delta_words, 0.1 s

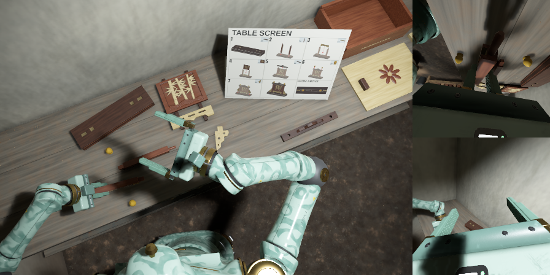R -130 721 194, -91 7 41, 34 -43 83, 110. L -366 1122 116, 50 84 21, -28 -7 96, 21. Base. Camera 1212, 0 96 26, 100 0 0

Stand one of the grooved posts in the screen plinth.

R right 0 tipaway 0 L right 7 up 25 away 40 tipaway 3 cw 7 tipleft 10 close 21 B500500500
